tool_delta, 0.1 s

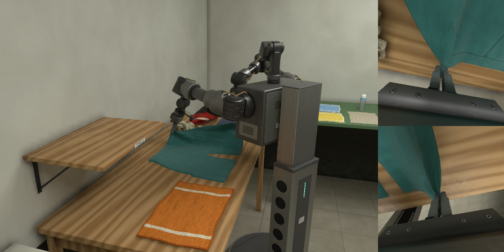R 314 624 1965, 11 99 -4, 33 0 94, 4. L -117 679 2015, -35 93 13, -33 1 -94, 7. Base. Camera 765, -1 31 95, 100 2 0

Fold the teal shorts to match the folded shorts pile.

R497478469500495500496 L493512483500500500501 B500500500
